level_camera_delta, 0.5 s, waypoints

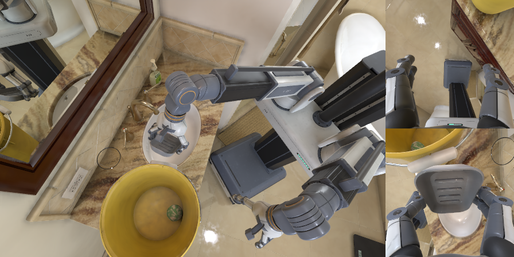R -38 588 209, -17 95 -25, -89 -5 44, 76, tips 0 -47 145, 12 44 146, -12 47 147. L 235 627 -24, -12 99 -6, -46 0 89, 126, tips 0 75 145, 12 -74 147, -12 -74 147. Camera 1736, 8 90 42, 100 -9 0

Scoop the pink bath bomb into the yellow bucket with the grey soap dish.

R511614560495458505485t500526498i500476497m500475497
